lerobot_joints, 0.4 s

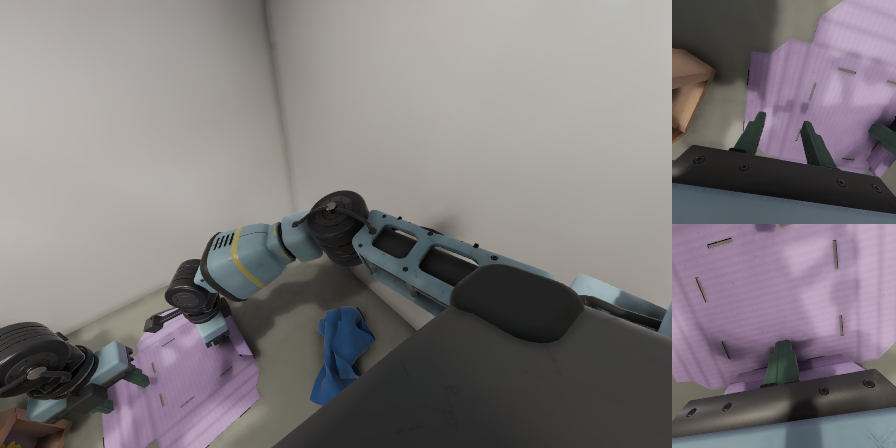R joints 103 -3 -112 63 96 -61 -33, 507 71 15, 0 12 -99, 99 16 2, 0. L joints 117 42 -124 101 -90 58 -114, 476 237 46, 1 -5 -100, 15 -99 5, 50. Torso joints 457. Base. Camera 151 -44 583, 64 -42 -65, -55 -84 0
{"right_j1.pos": 102.6, "right_j2.pos": -3.3, "right_j3.pos": -112.5, "right_j4.pos": 63.2, "right_j5.pos": 96.3, "right_j6.pos": -60.7, "right_j7.pos": -33.5, "right_grip.pos": 0, "left_j1.pos": 116.6, "left_j2.pos": 41.8, "left_j3.pos": -124.0, "left_j4.pos": 101.3, "left_j5.pos": -89.8, "left_j6.pos": 57.5, "left_j7.pos": -113.6, "left_grip.pos": 45, "t1.pos": 457.3, "forward.pos": 0.0, "left.pos": 0.0, "turn_left.pos": 0.0}

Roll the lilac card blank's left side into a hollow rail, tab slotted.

{"right_j1.pos": 102.9, "right_j2.pos": 3.6, "right_j3.pos": -114.2, "right_j4.pos": 68.1, "right_j5.pos": 95.6, "right_j6.pos": -59.3, "right_j7.pos": -35.2, "right_grip.pos": 0, "left_j1.pos": 116.7, "left_j2.pos": 41.6, "left_j3.pos": -123.8, "left_j4.pos": 101.0, "left_j5.pos": -89.5, "left_j6.pos": 57.7, "left_j7.pos": -113.8, "left_grip.pos": 45, "t1.pos": 456.7, "forward.pos": -0.1, "left.pos": -0.2, "turn_left.pos": 0.0}
